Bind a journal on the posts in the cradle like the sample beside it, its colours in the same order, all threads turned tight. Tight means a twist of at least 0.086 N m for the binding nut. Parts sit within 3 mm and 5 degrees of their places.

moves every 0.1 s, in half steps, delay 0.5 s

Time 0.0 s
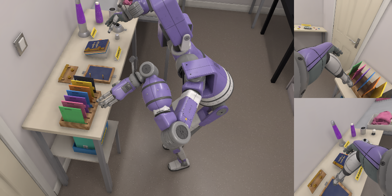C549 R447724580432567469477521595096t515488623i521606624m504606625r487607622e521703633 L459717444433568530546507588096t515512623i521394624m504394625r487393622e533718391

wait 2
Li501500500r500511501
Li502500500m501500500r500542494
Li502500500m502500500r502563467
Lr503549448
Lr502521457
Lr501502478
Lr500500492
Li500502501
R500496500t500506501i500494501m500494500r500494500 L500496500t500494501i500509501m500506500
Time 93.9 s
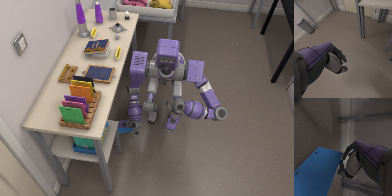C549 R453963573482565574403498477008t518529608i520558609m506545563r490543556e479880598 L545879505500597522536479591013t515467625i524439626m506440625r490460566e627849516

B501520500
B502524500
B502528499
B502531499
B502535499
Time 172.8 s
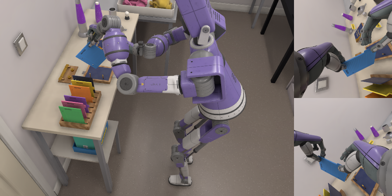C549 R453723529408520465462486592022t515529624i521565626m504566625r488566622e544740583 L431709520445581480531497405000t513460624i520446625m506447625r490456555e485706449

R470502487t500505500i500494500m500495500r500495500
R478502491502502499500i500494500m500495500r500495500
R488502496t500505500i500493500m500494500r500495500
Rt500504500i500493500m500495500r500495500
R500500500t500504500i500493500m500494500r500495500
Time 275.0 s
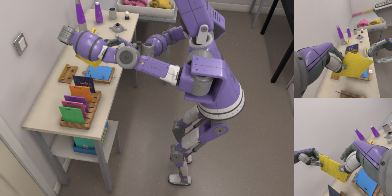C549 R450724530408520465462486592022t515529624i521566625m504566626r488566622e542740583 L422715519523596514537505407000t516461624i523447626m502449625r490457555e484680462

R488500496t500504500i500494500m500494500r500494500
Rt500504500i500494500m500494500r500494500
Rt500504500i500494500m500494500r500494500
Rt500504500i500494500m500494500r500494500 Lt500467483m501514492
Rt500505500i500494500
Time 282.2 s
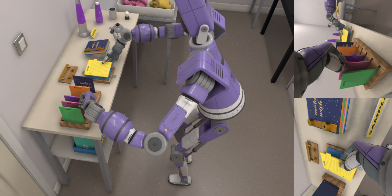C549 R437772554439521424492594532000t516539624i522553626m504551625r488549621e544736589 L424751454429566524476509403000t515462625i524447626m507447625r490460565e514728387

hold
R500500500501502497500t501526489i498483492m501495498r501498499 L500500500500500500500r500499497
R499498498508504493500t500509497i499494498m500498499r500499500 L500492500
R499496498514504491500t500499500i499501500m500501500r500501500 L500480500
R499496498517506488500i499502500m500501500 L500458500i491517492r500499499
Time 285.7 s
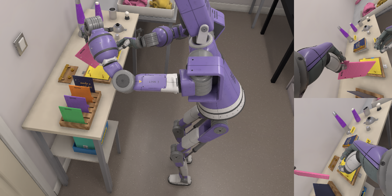C549 R458734542414532460465522591022t515529624i521565625m504566625r488566622e554740589 L429709523481598502538509408000t514461624i524448625m505447625r490457555e481697443

R489484480513498513500e483500493
R495492491e492498496 L500500500i494520489
hold
R500500500500500500500
hold
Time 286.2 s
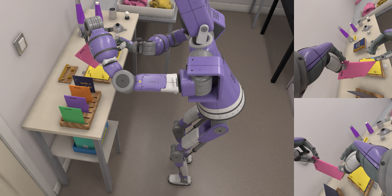C549 R452725532409522465463492593022t515529624i521565625m504566625r488566622e546745581 L429709523481598502538509408000t514461624i524448625m505447625r490457555e481697443

hold
R492502496
R483504493501502502500
R471508489
R466510486501502502500t500502500i500498500m500498500r500497500
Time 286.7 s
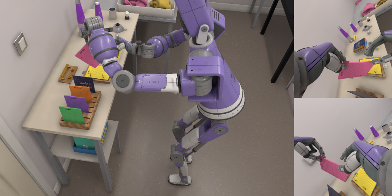C549 R451724530408520466463487592022t515529624i521565625m504566625r488566622e545744580 L429709523481598502538509408000t514461624i524448625m505447625r490457555e481697443

R470510487501502502500t500505500i500496500m500496500r500495500
R477506489501502502500i500496500r500495500
Rt500504500i500495500m500496500r500494500
R497502499t500503500i500495500m500496500r500494500
Rt500503500i500495500m500496500r500494500
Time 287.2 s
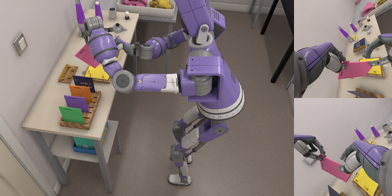C549 R446725529408520467464486592022t515529624i521565625m504566625r488566622e541746576 L429709522481598502538509408000t514461624i524448625m505447625r490457555e481697443

Rt500503500i500495500m500496500r500494500
Rt500504500i500495500m500496500r500495500
Rt500504500i500495500m500496500
Rt500499500i500500499m500495500
Rt500501499i500498499m500498500
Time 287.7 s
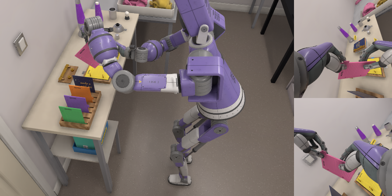C549 R442726527407519468465485593009t515535624i521558625m504559625r488557622e539747573 L429709523481598502538509408000t514461624i524448625m505447625r490457555e481697443

Rt501514495i499490496m501498498r500497500
Rt503527489i499483494m501496497
Rt504534483i498478490m501492495 Lt505475488i495516492m500513493
Rr501494497 Lt502491497i498505498m500505498
Lt499500500i499499500m500499500
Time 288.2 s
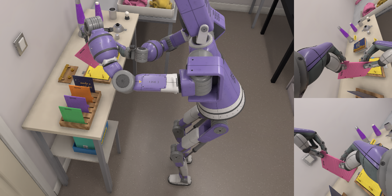C549 R442726527407519468465486593003t515536625i521555626m503553625r488551622e539747573 L429709522481598502538509408000t514461624i524448625m505447625r490457555e481697443

Rm500493496 Lt499500500i499498500m500498500
Rr501494497 Lt500501500i500498500m500498500
Li500498500m500498500
Lt501504499i500494500m500495500r500501502
Lt501504500i499494500m501495500r500501505
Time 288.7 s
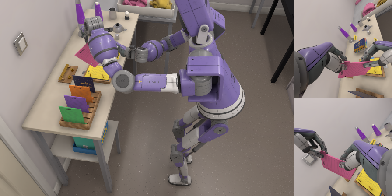C549 R442726527407519468465486593000t516539624i522554626m504552624r487549622e539747573 L429709522481598502538509408000t514463624i525448625m505447625r490457555e481697443

Lt501503500r500501506
Lr500501505
L500498500r500501505
L502488499r500501504
L505478496r500501503
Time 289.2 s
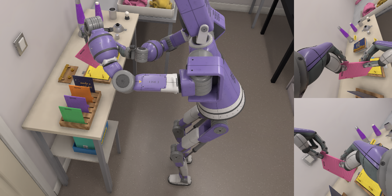C549 R442726527407519468465486593000t516539624i522554626m504552624r487549622e539747573 L429709523481598502538509408009t514466624i525442625m505442625r490458557e481697443

R499504504495500498500 L506468487499502503500
R498510511489500493500t503532484i497477489m501494498e502494512 L507468472498506507500
R497518522483498487500 L506484443498512513500
R496526531475496481500 L502508413498516520500
R497532535469494479500 L497526391498520526500
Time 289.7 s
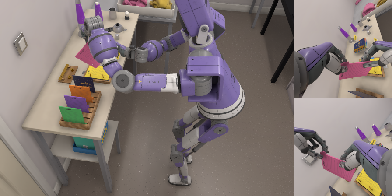C549 R442726527407519468465486593000t516539624i522554626m504552624r487549622e539747573 L430707522481598502538509408013t515467624i524439625m506439626r490460565e481696443

R497530535469494479500 L497534387499524528500e527546383
R496532537469496477500 L497540380497524528500
R496534537469496477500 L497542380496524527500
R496534537469494477500 L496548383498524526500
R497534539469494477500e516476535 L495554381498524526500
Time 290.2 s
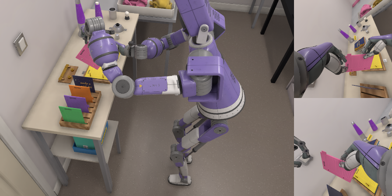C549 R441731532410524463463504593000t516539624i521554626m504552624r487548622e542745578 L430704509470595503528512405013t515467624i524439625m506439626r490460566e482701427

R496534537469496477500e513476532 L496556385496522527500
R496534537469496477500e512478528 L495558386496522527500
R495534535467496478500e510478524 L495560386497524528500
R495534527469494477500t502531484i498477488m500494497 L493560393498522526500
R493534523469494477500 L495564411499518522500
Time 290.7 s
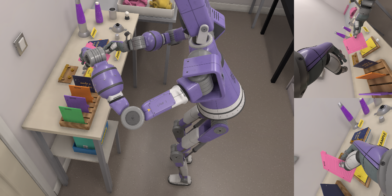C549 R441740541418529451462537585000t516540624i521554626m504552624r487548622e547740586 L429715478447584511503515401013t515467624i524439625m506439626r490460566e496712397

R492536520469494477500 L497568436497512516500
R493538515467496478500 L498568465497506510500
R493536515469496477500 L498562488
R493538515469494479500 L499548498
R492538513470494481500 L500532500
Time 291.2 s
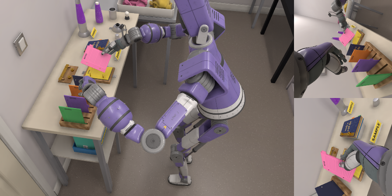C549 R440749549427529439470567568000t516539624i521554626m504551624r487548622e549735591 L427729449432570521481511403013t515467624i524439625m506439626r490460566e514718380

R495540510475496483500 L500516500
R498536507483498487500
R499530503491498492500
R501522502
R500512500
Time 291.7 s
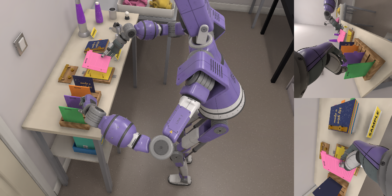C549 R438759553435524428483588545000t516539624i521554626m504551624r487548622e546735591 L427744443429566524476509403013t515467624i524439625m506439626r490460566e519723380

hold
L500500500
Rt501531484m501495497r502494497
L500502500
R500504500 L495506504500502500500
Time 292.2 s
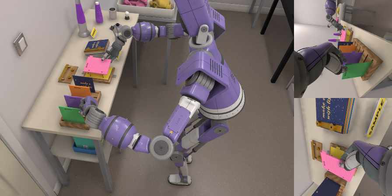C549 R437766554438521424489593534000t516539624i521554626m504551624r487548622e545736589 L427746443429566523476509403013t515467624i524439625m506439626r490460566e519723380

R503508501 L489510506
R503510501501500497500 L484516508502502499500
R503510501 L480520509t500498500i500502500m501503500
R500510500502500499500 L482518508t500496500i500505500m501505500
R499512498504500501500 L487514506t500496500m500505500
R499512498504500501500 L493508504t500496500i500505500m500506500
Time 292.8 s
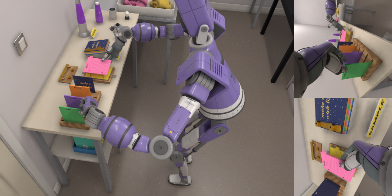C549 R438768554438521424490593535000t516539624i521554626m504552624r488548622e545736588 L425747444429566524475509404013t515467624i524439625m506439626r490460566e518724381

R501512497504500499500 Lt500496500i500505500m500506500
R502512499506500498500 Lt500498500i500505500m500502499
R500510500 Lt501494498i499502499m499504498
Lt502480492i497507496m499509494r500500498
Lt504469484i496513493m499515491r500500497
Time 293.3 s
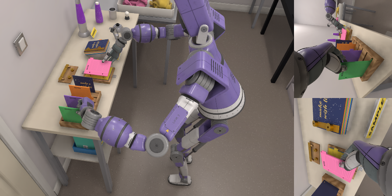C549 R438770554439524425490592537000t516539624i521554626m504551624r489548621e545737588 L422751445430566525475510404004t515463624i524444625m506445626r490460566e515727385

Lt504468483i496515493m498516490r500500497
Lt505469484i497515493m500517490r500500497
R501500502502500499500t500524489i498482492m500496498r500496498 L500498500503500501500r500500497
R500498500509504495500t500508497i499494497m500499499r500499499 L500490500r500500497
R499498498516506490500t499500500i498501500m500501500r500501500 L500480500500500500500r500500497
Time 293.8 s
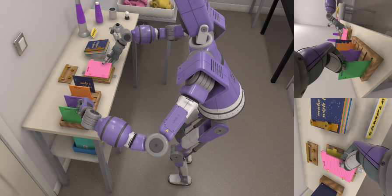C549 R438772554439526425491591539000t516539624i521554626m504551624r489548621e544737587 L422751445430566525475509404000t515461624i523447625m505447625r490460564e515727385

R499496496519508487500t499500500i497502500m500502500 L500460500e494478489
R499496498517508488500t500499500i499501500m500502500r500502500 L502446499t504469484m500517490r500499498e494472487
R503496501512504492500t500498500i499502500m500502500r500503500 L504420499e491466486
R507498508t500495499i500506499m500505500r500505500 L506402498e488462489
R514500516504502499500t499496500i499505499m500506501r500510500 L506386498r500499499e482456491
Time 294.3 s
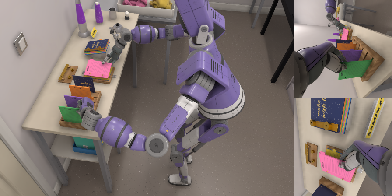C549 R438772554438533428495589545001t516538624i522555626m504552624r488549621e543737587 L422749445429566525475510404000t515460623i524447625m505447625r490460559e515726385

R519498523504502499500t499498500i500503500 L506376500e477452495
R521500524503502497500 L508386512501498497500
R524492526503500497500i500499500m500501500 L510400528502496495500r499499499
R527478524503500497500r499501500 L509430563501492489500
R530460519502500499500t500497500i500502499m500503500r499503500e525474530 L508456592500486483500
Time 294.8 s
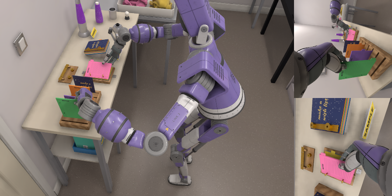C549 R439772555438543434502585553011t516533624i521561625m504558624r488556622e542735588 L423727445429566525475510404000t515460623i524447625m506447625r490459557e512717382

R534448512505500502500t500495500i500504500m500505500r500505500e528470533 L509472613502484480500
R535442503509500508500i500504500r500504500e531472529 L511480623503482478500
R531450492515498514500e531480523 L511484625503480478500
R528456482522498520500 L511484625503480478500
R525462474525498523500 L511488625500482477500
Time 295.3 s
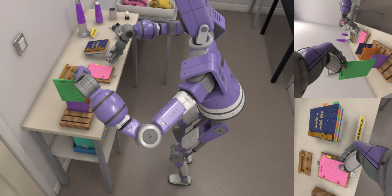C549 R446768562438546436505583556014t515532624i521561625m504561625r487562622e547731594 L425705456433571521482512402000t515460623i524447625m506447625r489457556e502708387

R524462473526498525500 L509488619500482477500
R524464473526496527500 L508496609502480476500
R523464475526496525500 L505506594502478476500
R524464473526498525500 L502516580504476473500
R523464473526498525500 L500520568504476473500
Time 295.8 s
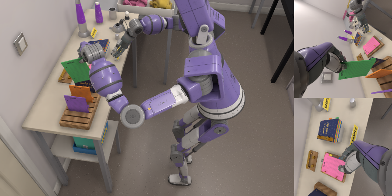C549 R453755559432547443493573568022t515528624i521565625m504565625r487566622e555726599 L428701488447584512501515401000t515460623i524447625m506447625r489457556e487702408

R519466470526498525500e509532482 L497526560502478474500
R513464470526498527500e505546471 L498524556502480476500
R501466466528498526500e495554461 L498518543502484480500
R489464462527498524500e480546460 L499510528502490487500
R481464458526498525500e470538462 L500504513501496496500
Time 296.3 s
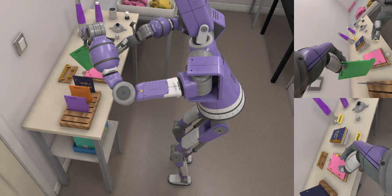C549 R460745553423542452477551583022t515528624i521565625m504565625r487566622e559727600 L430704512466594505525513404000t515460623i524447625m506447625r489457556e481698431

R478466455526498525500e464532464 L499504504500498500500
R477466457526498525500 L499500498t503470484
R475464458526498527500
R475468458526498525500
R478472461522498522500
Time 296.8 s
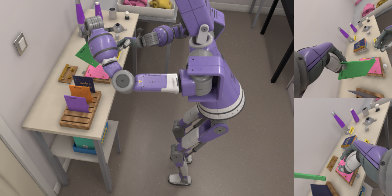C549 R459735544415534460466523591022t515528624i521565625m504566625r487566622e556739591 L430708522481598502538510408000t515460623i524447625m506447625r489457556e481696442

R484476472518498517500
R492484482513498513500e485500493
R494492489e491498499
hold
hold
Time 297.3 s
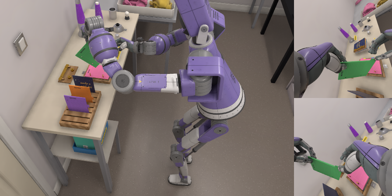C549 R452726533409523465463493593022t515528624i521565625m504566625r487566622e547745581 L430708522480598502538510408000t515460623i524447625m506447625r489457556e480696442

hold
R493500498
R484500495
R471500491
R466500486499500498500t500503500i500498500m500498500r500497500
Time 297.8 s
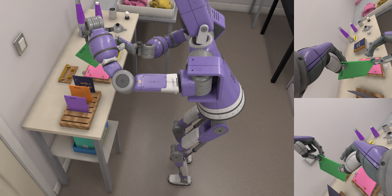C549 R451724530408520466463486592022t515528624i521565625m504566625r487566622e545745580 L430708522480598502538510408000t515460623i524447625m506447625r489457556e480696441

R468500488t500505500i500496500m500496500r500495500
R478500491i500496500m500496500r500495500
R490502495t500504500i500495500m500496500r500495500
Rt500503500i500495500m500496500r500495500
R500500500t500503500i500495500m500496500r500495500
Rt500503500i500495500m500496500r500494500
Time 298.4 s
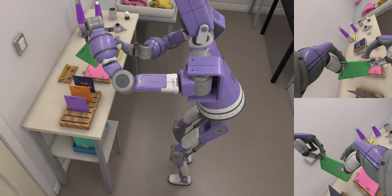C549 R445724528408520466463487592020t515529624i521564625m504564625r487564622e540745576 L430708522480598502538510408000t515460623i524447625m506447625r489457556e480696441

Rt500503500i500495500m500495500r500494500
Rt500504500i500495500m500495500
Rt500499500i500500499m500495500
Rt500506498i499495498m500499499r500497500
Rt502520493i499488495m500497498
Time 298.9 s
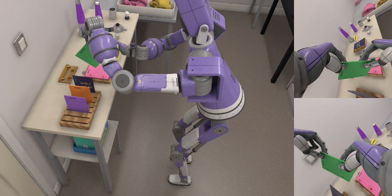C549 R443724527408521466463487592007t515535624i521556625m504558625r487556622e539746575 L430708522480598502538510408000t515460623i524447625m506447625r489457556e480696441

Rt504531486i498481492m501494496 Lt502470485
Rt504532483i498479490m501492495r501494497
Rt503532484i496478490m501491496r502493496
Rt502531484
Ri497477489m500492496r501494497
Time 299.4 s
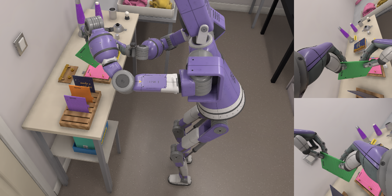C549 R443724527408521466463487592000t515538624i521554626m504552624r487550622e539746575 L430708522480598502538510408000t515460623i524447625m506447625r489457556e480696441

Ri497478489r500496498 Lt501484494i498508497m500509496
Lt501500500i500501500m500501500
Lt500501500i500499500m500499500
Lt500501500i500498500m499498500
Lt500501499i500498499m500498499
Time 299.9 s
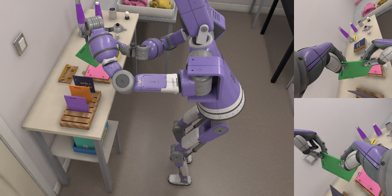C549 R443724527408520466463487592000t516539624i521553626m505551624r488548621e539746575 L430708522480598502538510408000t514460623i524447625m506447625r489457556e480696441

Rr502495498 Lt500502499i500497499m500498499
Lt500503500i500496500m500497500
Lm500495500r500501502
L500496500i500498501r500501505
L503484501r501502506
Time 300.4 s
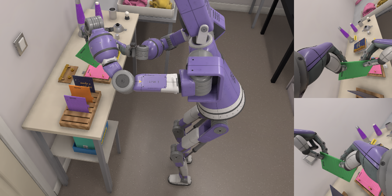C549 R443724527408521466463487592000t516539624i522553626m504551624r487548621e539746575 L430708522480598502538510408004t514464623i524444625m506444625r489457556e480696441

R499502503497498499500 L507472496500502500500i500499500r501502506
R498506507492498496500 L509464490499504504500t501501501i500499500m501500500r500501505
R500516517486498490500e508492516 L509474476499508511500
R498524526480498484500e512488523 L508496461500514517500r500500502
R496530531474496479500 L505518447499518522500
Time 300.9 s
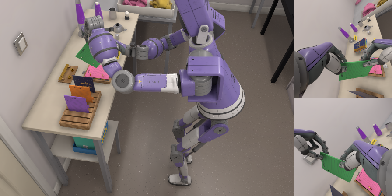C549 R443724527408521466463487592000t516539624i522553626m504551624r488548622e539746575 L430707522480598502538510408012t514466624i524440625m506439625r490459560e480695442

R495534534469496479500 L505532441498522524500
R496536537469496477500 L504540437496524527500e516542416
R497534539469496477500 L503542435497524528500
R497534539469496477500m501494497r500496498 L503546434497524528500
R494534538469496477500e519476530 L503550435499524528500
